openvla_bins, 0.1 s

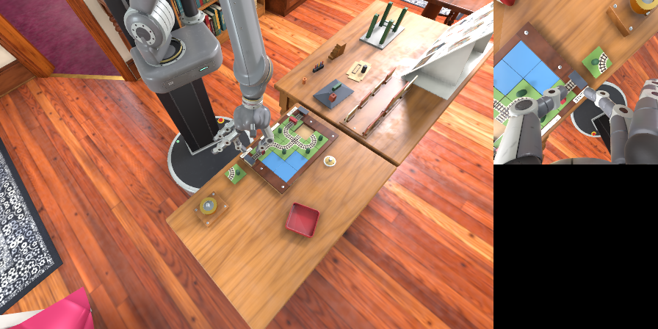R 15 -58 784, -1 68 74, -100 -3 2, 30, tips 0 -28 176, 30 122 160, 0 25 178, -30 124 157. Base. Camera 753, -9 -45 -89

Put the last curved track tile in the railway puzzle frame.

119 137 126 128 132 136 50 128 128 128 128 128 128 128 128 128 128 128 128 128 128 128
